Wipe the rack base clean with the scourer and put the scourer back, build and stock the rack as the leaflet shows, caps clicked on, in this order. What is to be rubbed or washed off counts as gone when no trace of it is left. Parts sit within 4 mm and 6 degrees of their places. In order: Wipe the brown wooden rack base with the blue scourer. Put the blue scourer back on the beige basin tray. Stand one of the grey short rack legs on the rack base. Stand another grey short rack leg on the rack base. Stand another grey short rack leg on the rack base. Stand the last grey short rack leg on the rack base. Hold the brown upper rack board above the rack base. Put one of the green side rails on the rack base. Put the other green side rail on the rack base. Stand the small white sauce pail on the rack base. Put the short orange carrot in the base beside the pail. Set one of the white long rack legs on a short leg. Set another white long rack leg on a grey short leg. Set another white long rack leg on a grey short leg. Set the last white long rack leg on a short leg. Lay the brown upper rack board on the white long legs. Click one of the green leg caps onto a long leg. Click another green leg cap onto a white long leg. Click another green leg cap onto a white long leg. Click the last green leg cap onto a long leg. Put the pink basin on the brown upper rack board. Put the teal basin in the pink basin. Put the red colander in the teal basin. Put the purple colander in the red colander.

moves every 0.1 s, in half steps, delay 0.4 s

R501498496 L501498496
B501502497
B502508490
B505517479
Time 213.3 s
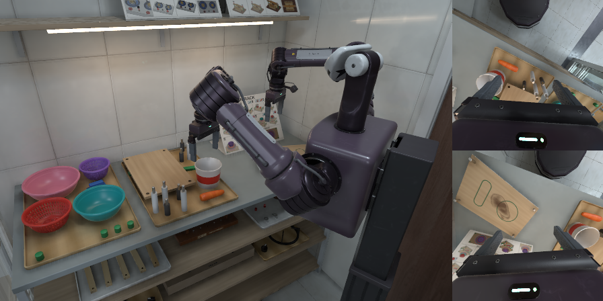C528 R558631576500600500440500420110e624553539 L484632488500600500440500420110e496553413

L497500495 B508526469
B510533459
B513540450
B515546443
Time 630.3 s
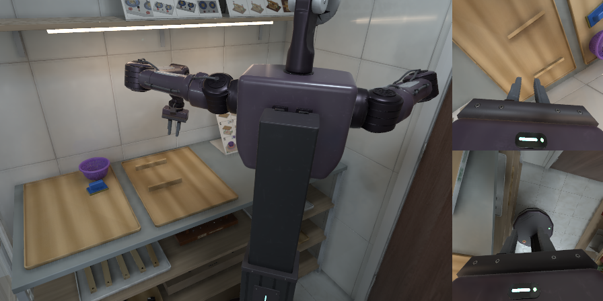C528 R598666511501600500575500433042e661566490 L436654567484599501402484510026e427568497

L399530479501488504500
L399530479503490503500
L399530479502490502500
L400530481500490502500
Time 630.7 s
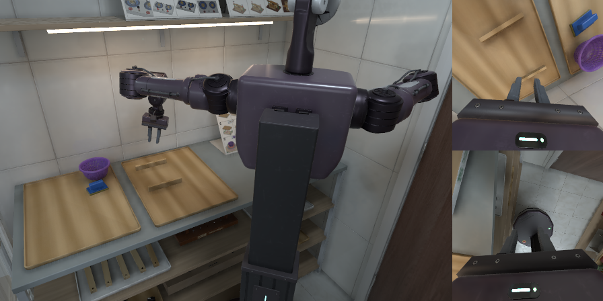C528 R598666511501600500575500433042e661566490 L413662563482598499402482502026e426571493

L400530481501490504500e523510550
L404530482501490504500e529526555
L420524483500492502500e532538554
L442516486502494502500e530542545
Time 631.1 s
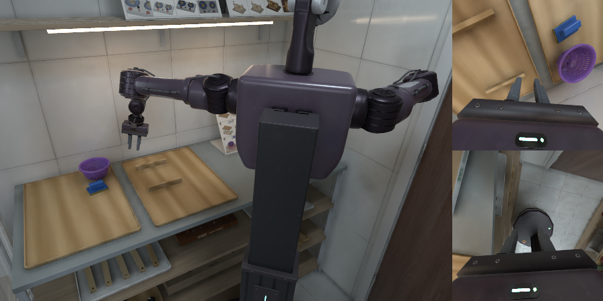C528 R598666511501600500575500433042e661566490 L390669558481598498402481494026e427571497

L471508490
L492502493500500502500
hold
L503496497
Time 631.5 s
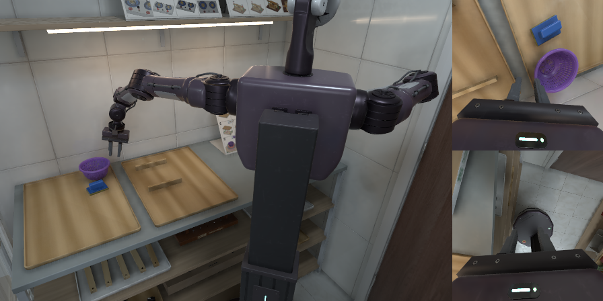C528 R598666512501600500575500433042e661566490 L370676555480598497403480487026e433577508

L503496497
hold
L503496495
L505496493
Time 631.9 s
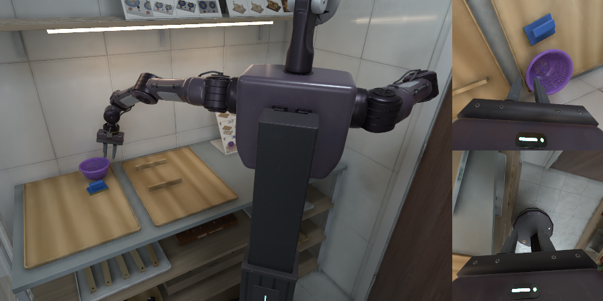C528 R598666511501600500575500433042e661566490 L368677554479598497403479487026e434579509

hold
hold
L503496497
hold
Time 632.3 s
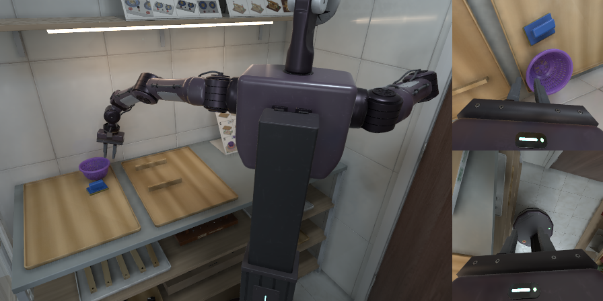C528 R598666512501600500575500433042e661566490 L368677554479598497403479487026e433578508

L500508498
L496532499
L493544497
L495538495
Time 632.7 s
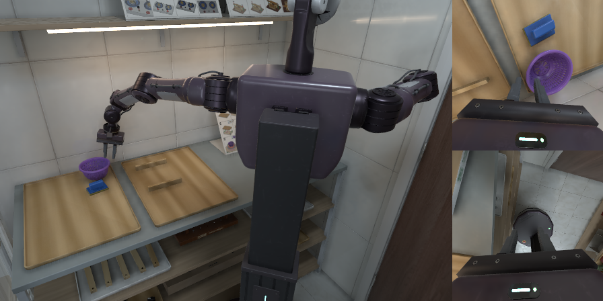C528 R598666511501600500575500433042e661566490 L368677554479598497403479487026e433578508

L497524495502500502474
hold
L503498495500500500500
hold
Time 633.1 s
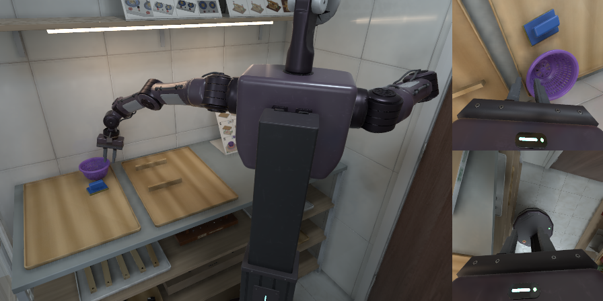C528 R598666512501600500575500433042e661566490 L366685554480598497403479487026e438588512

L503498497
hold
hold
hold
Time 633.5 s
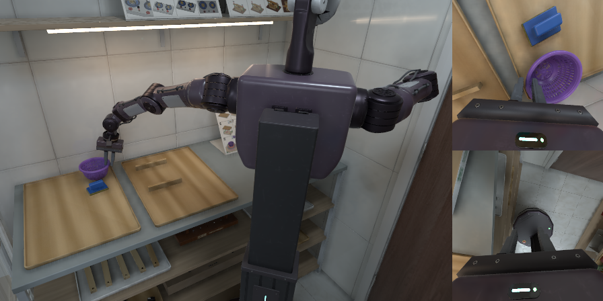C528 R598666511501600500575500433042e661566490 L366686554479598497403479487011e439590513

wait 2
L507474496
L516452497502504500500
L541448499500514500500
L569452505500524500500
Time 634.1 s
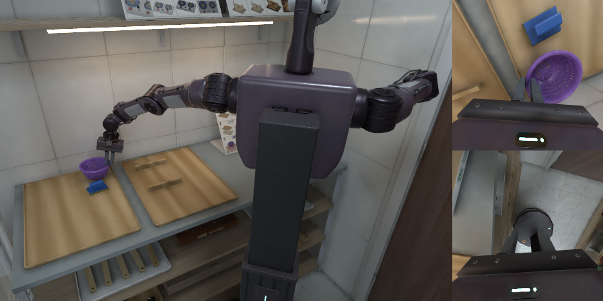C528 R598666511501600500575500433042e661566490 L366687554479598497403479487011e440590513

L588452511500530500500
L599454513500534498500
L602456516498536498500
L602458516498536500500
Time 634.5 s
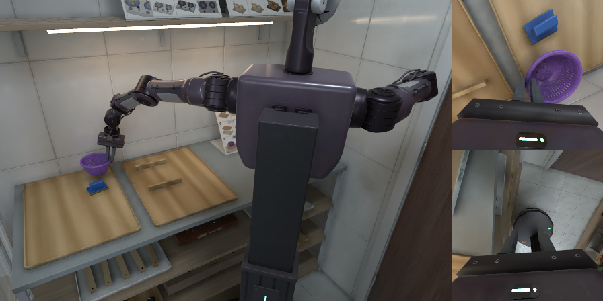C528 R598666512501600500575500433042e661566490 L371678555479598499402479494011e429575502

L602458516500536500500
L601458515500534498500
L603458514500534498500
L601458515500536500500
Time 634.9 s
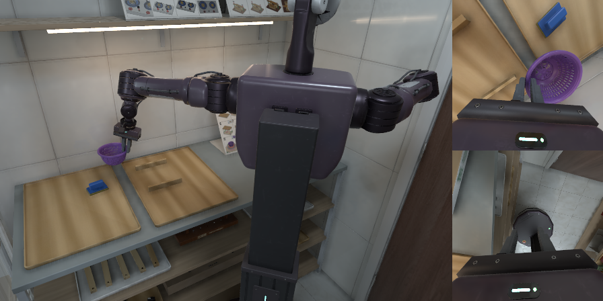C528 R598666511501600500575500433042e661566490 L392668559479598504404479519011e424571489

L602458516500536500500
L602458516500536500500
L602458516500536500500
L601460515498536500500
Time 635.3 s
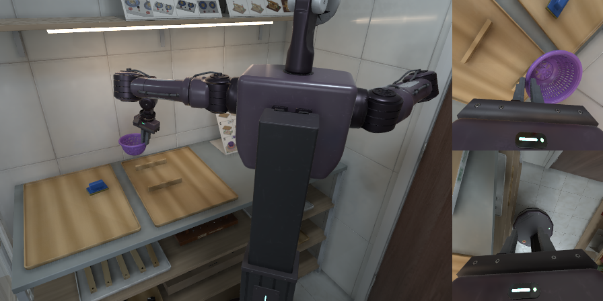C528 R598666511501600500575500433042e661566490 L414659563481598510413479544011e424570486

L601460515498536500500
L601458515500534498500
L580466509500526498500
L552478505500518500500
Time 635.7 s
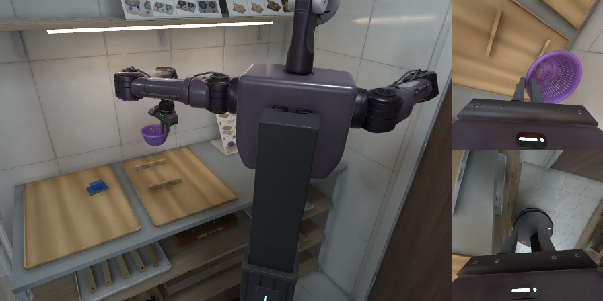C528 R598666512501600500575500433042e661566490 L436650568484598515428478566011e425570490

L538484504500514500500
L533484503500512500500
L536482504500512500500
L544480505500514500500
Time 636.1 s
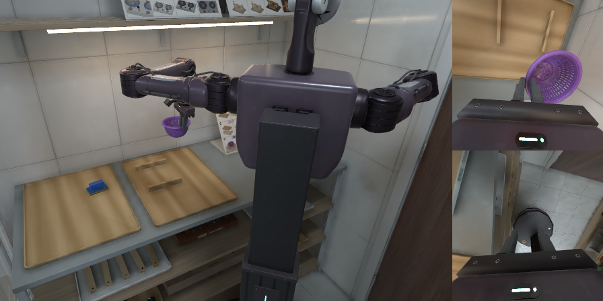C528 R598666512501600500575500433042e661566490 L455643571488598517445479581011e427569497

L569472507500524500500e523466538
L593462512500532500500e532456550
L601456515500534500500e539456555
L603458512500536500500e545452554
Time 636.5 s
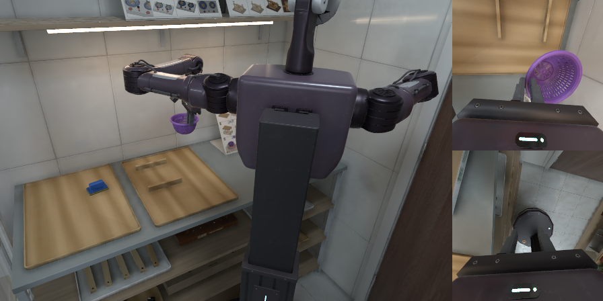C528 R598666511501600500575500433042e661566490 L463639573490598518454479586011e429566501

L603458514500536500500e550442550
L601456513500536500500e558440549
L601456513500536500500e563440544
L603458512502536498500e568444538
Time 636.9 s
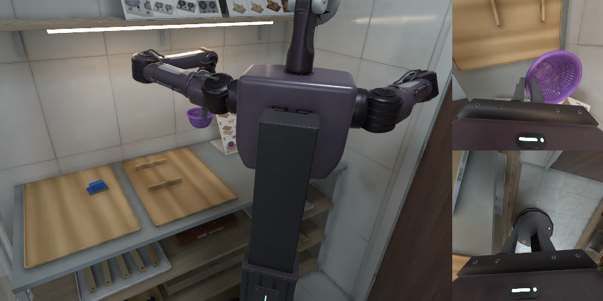C528 R598666512501600500575500433042e661566490 L483632576494598520475479595011e437556512

L603458514502536498500e569454536
L601456515500534500500e574464537
L601458513500534500500e575470535
L601458513502536500500e576472528
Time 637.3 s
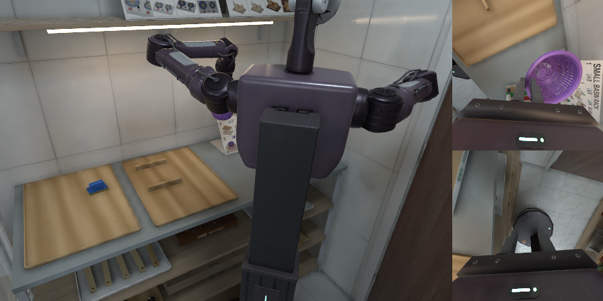C528 R598666512501600500575500433042e661566490 L505622580500598521502479598011e450543521

L601458513502536500500e581474525
L599462511500534500500e582478521
L584472508500530498500e573484517
L571482507500526498500
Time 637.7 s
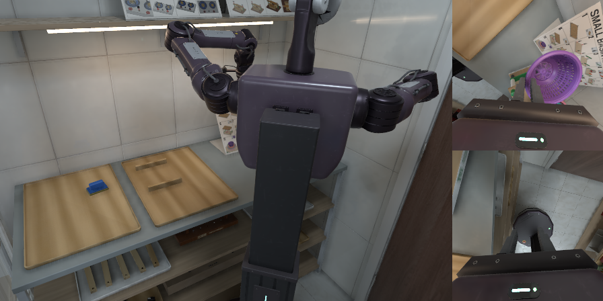C528 R598666512501600500575500433042e661566490 L528614584505598520528479594011e466535528

L565494508502524500500
L563506509502522500500
L561518507500522500500
L557528506500520500500
